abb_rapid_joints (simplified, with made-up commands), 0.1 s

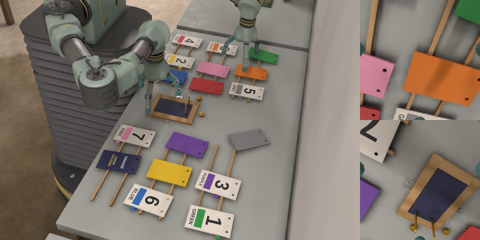R joints 90 50 -89 137 -125 110 141, 347 -199 112, 0 1 -100, -2 100 1, 136, tips 0 -76 147, 66 38 147, -66 38 147. L joints 76 31 -73 82 -144 120 56, 569 197 60, -1 0 -100, 65 76 -1, 137, tips 0 76 146, 66 -39 147, -66 -38 147. Torso joints 270. Base. Camera 717 -1149 968, -21 69 -69, 95 30 2
T_ROB_R: MoveAbsJ [89.8,49.8,-88.5,137.1,-125.0,110.3,140.6], v10, fine, tool0;
T_ROB_R: g_MoveTo 136.2;
T_ROB_R: Set_thumb [0.0,-76.3,146.7];
T_ROB_R: Set_index [66.1,37.9,146.7];
T_ROB_R: Set_middle [-65.8,37.8,146.7];
T_ROB_L: MoveAbsJ [75.7,31.3,-73.5,81.6,-144.0,120.0,56.2], v10, fine, tool0;
T_ROB_L: g_MoveTo 137.1;
T_ROB_L: Set_thumb [0.0,76.4,146.5];
T_ROB_L: Set_index [66.2,-38.5,146.7];
T_ROB_L: Set_middle [-66.3,-38.5,146.6];
Set_torso [270.1];
Set_base [0.0,0.0,0.0];

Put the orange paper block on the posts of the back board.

T_ROB_R: MoveAbsJ [85.8,61.7,-93.0,138.1,-129.6,105.0,132.6], v500, fine, tool0;
T_ROB_R: g_MoveTo 136.5;
T_ROB_R: Set_thumb [0.0,-76.4,146.8];
T_ROB_R: Set_index [66.2,38.5,146.8];
T_ROB_R: Set_middle [-65.8,38.5,146.8];
T_ROB_L: MoveAbsJ [76.3,23.6,-73.7,68.6,-144.7,116.8,85.2], v600, fine, tool0;
T_ROB_L: g_MoveTo 136.3;
T_ROB_L: Set_thumb [0.0,76.3,146.5];
T_ROB_L: Set_index [65.8,-38.4,146.1];
T_ROB_L: Set_middle [-65.8,-38.4,146.1];
Set_base [0.0,0.1,0.0];
